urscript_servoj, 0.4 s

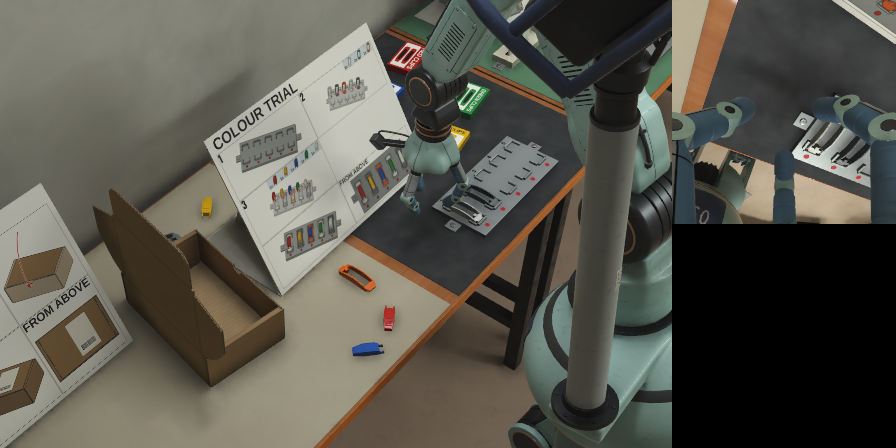R joints 8 21 130 1 23 83, 348 -53 893, -1 -1 -100, -3 -100 1, 52, tips 0 -34 146, 29 17 146, -29 17 146. Torso joints 289. Base. Camera -333 1053 2131, 44 -55 -71, -78 -63 0
servoj([0.1367, 0.3617, 2.2685, 0.0153, 0.3953, 1.4519])
rq_move(162)
set_thumb([0.000, -0.034, 0.146])
set_index([0.029, 0.017, 0.146])
set_middle([-0.029, 0.017, 0.146])
set_torso([0.289])
set_base([0.000, 0.000, 0.0000])

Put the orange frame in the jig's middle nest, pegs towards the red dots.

servoj([-0.1357, 0.4146, 2.1969, -0.0370, 0.4139, 1.7922])
rq_move(161)
set_index([0.030, 0.018, 0.146])
set_base([0.000, 0.000, -0.0002])
